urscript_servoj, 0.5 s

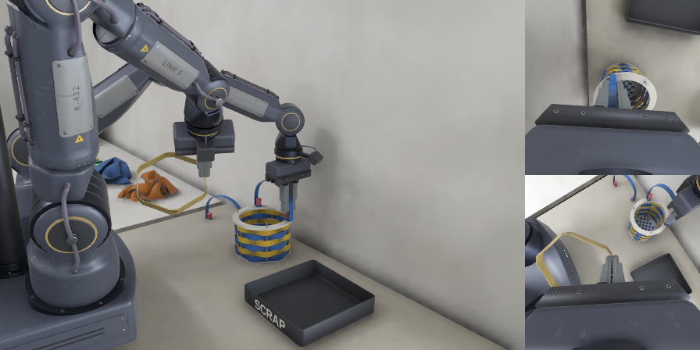R joints 10 -1 28 127 13 40 -64, 339 -68 292, 19 52 -83, 94 -34 0, 0. L joints -24 65 -7 58 -13 65 -55, 591 3 136, 0 0 -100, -99 -13 0, 12. Torso joints 561. Base. Camera -23 -924 576, 48 82 -31, 86 -51 -1
servoj([0.1781, -0.0093, 0.4831, 2.2240, 0.2214, 0.6941, -1.1115]) # right
rq_move(255) # right
servoj([-0.4244, 1.1273, -0.1275, 1.0189, -0.2347, 1.1378, -0.9601]) # left
rq_move(227) # left
set_torso([0.561])
set_base([0.000, 0.000, 0.0000])

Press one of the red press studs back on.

servoj([0.1786, -0.0033, 0.4827, 2.2181, 0.2177, 0.6961, -1.1090]) # right
servoj([-0.4103, 1.1656, -0.1277, 1.0220, -0.2382, 1.0959, -0.9592]) # left
rq_move(231) # left
set_base([0.000, 0.000, 0.0001])
